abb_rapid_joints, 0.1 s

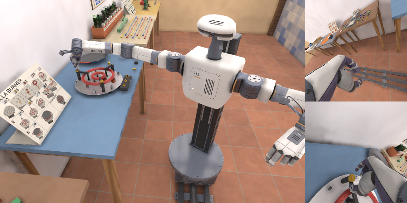R joints 91 86 -76 46 47 -84 63, 330 -885 130, 0 1 -100, -25 -97 -1, 27, tips 14 18 124, 15 76 126, 6 43 76, -10 40 66, -21 39 60. L joints 81 95 -53 116 102 -78 5, 420 410 223, 0 -1 -100, -94 34 0, 25, tips 15 -27 124, 24 -67 126, 7 -67 126, -10 -40 66, -21 -40 60. Torso joints 564. Base. Camera 1008 308 819, -62 -47 -63, -59 80 -1
T_ROB_R: MoveAbsJ [90.7,85.6,-75.8,46.2,46.8,-84.1,62.5], vmax, fine, tool0;
T_ROB_R: g_MoveTo 26.7;
T_ROB_R: Set_thumb [14.5,18.0,124.3];
T_ROB_R: Set_index [15.2,76.3,125.9];
T_ROB_R: Set_middle [6.3,43.1,75.8];
T_ROB_R: Set_ring [-9.5,40.0,66.0];
T_ROB_R: Set_little [-20.9,38.8,60.0];
T_ROB_L: MoveAbsJ [81.3,95.0,-52.8,116.5,101.8,-78.0,4.9], vmax, fine, tool0;
T_ROB_L: g_MoveTo 25.0;
T_ROB_L: Set_thumb [14.8,-26.7,124.3];
T_ROB_L: Set_index [23.8,-66.8,125.5];
T_ROB_L: Set_middle [6.8,-66.6,125.6];
T_ROB_L: Set_ring [-9.8,-39.9,66.0];
T_ROB_L: Set_little [-21.2,-39.5,59.5];
Set_torso [564.0];
Set_base [0.0,0.0,0.0];

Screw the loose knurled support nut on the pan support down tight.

T_ROB_R: g_MoveTo 69.5;
T_ROB_R: Set_thumb [15.0,-6.6,124.4];
T_ROB_R: Set_index [19.7,100.5,125.6];
T_ROB_R: Set_middle [4.7,76.0,119.5];
T_ROB_R: Set_ring [-9.5,40.1,65.6];
T_ROB_R: Set_little [-20.6,38.8,60.0];
T_ROB_L: g_MoveTo 24.8;
T_ROB_L: Set_thumb [14.8,-26.4,124.5];
T_ROB_L: Set_ring [-9.8,-39.9,65.8];
T_ROB_L: Set_little [-21.5,-39.6,59.0];
